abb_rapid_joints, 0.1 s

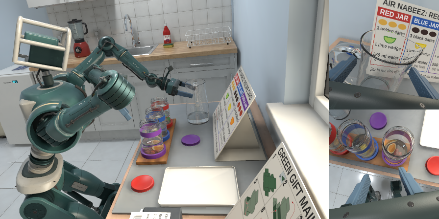R joints 122 34 -83 139 101 -94 103, 304 -95 204, 44 -2 -90, 4 -100 4, 61. L joints 127 23 -147 99 -8 -26 -36, 648 93 173, 85 -41 -32, -44 -90 1, 110. Torso joints 263. Base. Camera 265 -1125 637, 17 90 -39, 96 -24 -12
T_ROB_R: MoveAbsJ [121.6,34.0,-83.0,139.3,100.8,-94.0,103.1], vmax, fine, tool0;
T_ROB_R: g_MoveTo 61.0;
T_ROB_L: MoveAbsJ [127.0,23.0,-147.0,99.5,-7.6,-26.1,-36.4], vmax, fine, tool0;
T_ROB_L: g_MoveTo 110.0;
Set_torso [262.9];
Set_base [0.0,0.0,0.0];

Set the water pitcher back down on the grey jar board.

T_ROB_R: MoveAbsJ [116.0,48.8,-81.7,141.0,99.5,-92.7,74.0], vmax, fine, tool0;
T_ROB_R: g_MoveTo 101.0;
T_ROB_L: MoveAbsJ [132.3,28.2,-147.2,108.0,-4.1,-27.7,-41.8], vmax, fine, tool0;
Set_base [-0.2,0.0,0.0];
